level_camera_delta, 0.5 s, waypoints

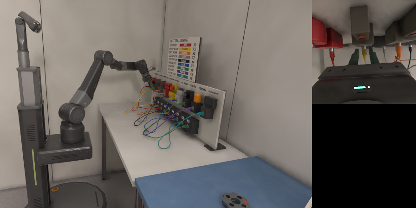R -14 298 1721, 46 87 19, 38 0 -93, 30. Base. Camera 1328, 2 25 97, 100 -7 0

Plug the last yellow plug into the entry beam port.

R468471486500500500528 B500500500
